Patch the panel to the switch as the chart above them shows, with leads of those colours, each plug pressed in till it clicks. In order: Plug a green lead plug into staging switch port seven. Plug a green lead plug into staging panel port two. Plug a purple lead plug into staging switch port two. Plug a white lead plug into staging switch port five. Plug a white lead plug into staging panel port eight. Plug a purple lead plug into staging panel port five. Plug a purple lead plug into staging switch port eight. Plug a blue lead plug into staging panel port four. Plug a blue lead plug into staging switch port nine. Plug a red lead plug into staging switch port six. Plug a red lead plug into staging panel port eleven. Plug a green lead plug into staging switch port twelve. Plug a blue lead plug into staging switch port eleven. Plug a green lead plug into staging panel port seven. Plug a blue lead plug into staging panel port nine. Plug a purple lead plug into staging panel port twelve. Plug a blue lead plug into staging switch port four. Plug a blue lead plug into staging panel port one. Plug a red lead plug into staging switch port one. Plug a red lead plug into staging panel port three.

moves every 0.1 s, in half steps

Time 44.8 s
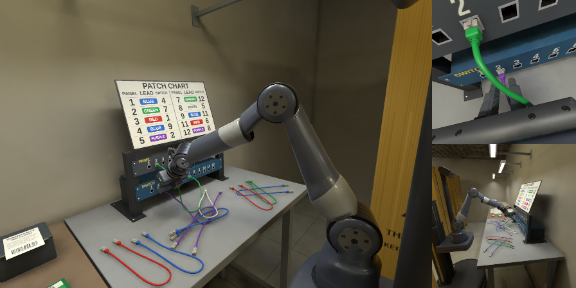C513 R445588452450572547569500573019e541506394

R532436472
R530424473
R523416480
R520414487500502500500
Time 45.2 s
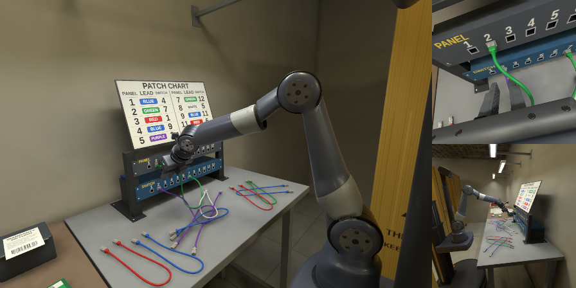C513 R451571446449572547569500573019e551500388

R519414490
R529426505498508497500
R544450531493520493500
R552474547488530489503
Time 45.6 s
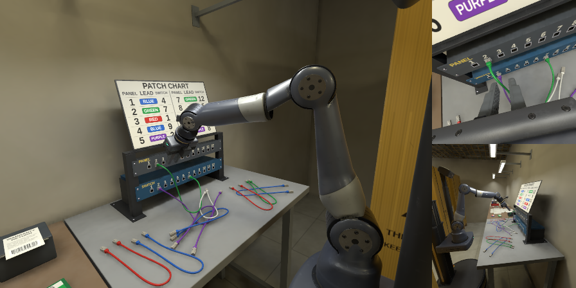C513 R458558450457576549576501565019e558497385

R555488555487532487500
R553500556486532490500
R556510556486532493500
R555522555485532491500
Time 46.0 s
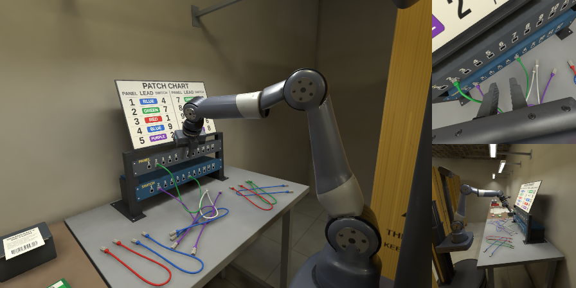C513 R470559461475584548589501545022e556498390

R554536553485532491500
R554548553486532493500
R554558553485532495500
R550560546485530495500
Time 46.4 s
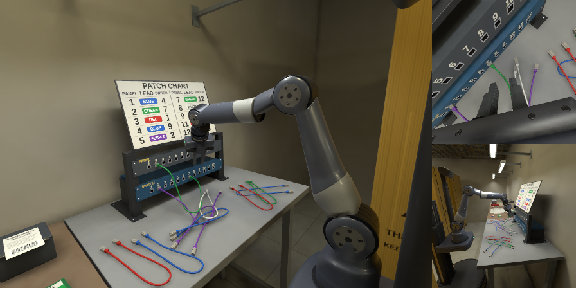C513 R481570473490590542597500522022e552501397

R542560539486526497500
R530556528492516498500
R516550513496508501500
R507534503
